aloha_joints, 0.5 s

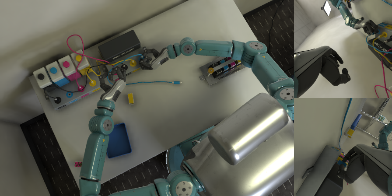R joints 59 24 -65 82 -76 23 45, 606 40 69, 83 48 -28, -51 86 -3, 1, tips 18 35 106, 18 58 107, 7 46 63. L joints 108 73 -101 119 -49 3 67, 575 202 279, 95 -18 -26, 14 97 -18, 10, tips 17 -29 106, 17 -65 108, 7 -43 74. Torso joints 258. Base. Camera 227 271 1407, 15 -11 -98, -59 -81 0
[1.878, 1.272, -1.761, 2.075, -0.854, 0.045, 1.165, 0.10, 0.017, -0.029, 0.106, 0.017, -0.065, 0.108, 0.007, -0.043, 0.074, 1.032, 0.419, -1.133, 1.439, -1.323, 0.407, 0.790, 0.01, 0.018, 0.035, 0.106, 0.018, 0.058, 0.107, 0.007, 0.046, 0.063, 0.258, 0.000, 0.000, 0.000]

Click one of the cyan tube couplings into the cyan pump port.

[1.872, 1.269, -1.755, 2.070, -0.852, 0.048, 1.163, 0.11, 0.017, -0.028, 0.107, 0.017, -0.065, 0.108, 0.007, -0.044, 0.074, 0.978, 0.392, -1.088, 1.391, -1.270, 0.433, 0.692, 0.01, 0.022, 0.061, 0.090, 0.024, 0.034, 0.088, 0.007, 0.046, 0.063, 0.257, 0.000, 0.000, 0.000]
